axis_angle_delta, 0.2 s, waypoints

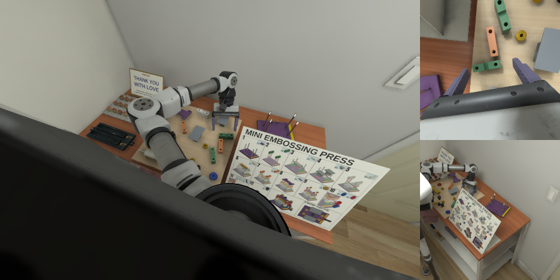R 675 127 85, -40 -15 -91, -34 94 0, 96. Base. Head 22 56. Camera 236 27 641, 52 21 -83, 37 -93 0

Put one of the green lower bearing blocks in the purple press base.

position: -0.2 -2.6 -0.3; rotation: -0.33 0.59 -0.73 0.8
base: 0.0 0.0 0.0
